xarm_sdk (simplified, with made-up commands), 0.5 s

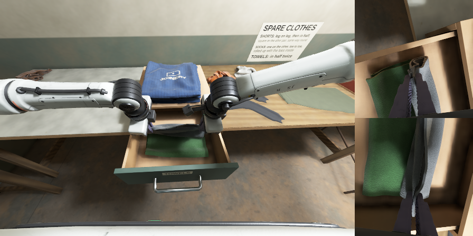R 463 -110 912, 31 1 -95, 95 3 31, 8. L 455 119 913, 31 1 -95, 95 -6 31, 10. Base. Head 0 49. Camera 148 0 1333, 66 0 -75, 0 -100 0
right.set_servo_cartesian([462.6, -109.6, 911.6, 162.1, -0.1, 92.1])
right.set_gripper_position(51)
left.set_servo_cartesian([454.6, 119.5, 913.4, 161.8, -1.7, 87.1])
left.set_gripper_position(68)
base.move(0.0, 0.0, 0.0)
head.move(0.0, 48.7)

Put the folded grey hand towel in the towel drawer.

right.set_servo_cartesian([418.7, -110.8, 877.5, 168.1, 0.0, 92.2])
right.set_gripper_position(24)
left.set_servo_cartesian([410.8, 118.2, 878.4, 168.2, -1.3, 87.0])
left.set_gripper_position(45)
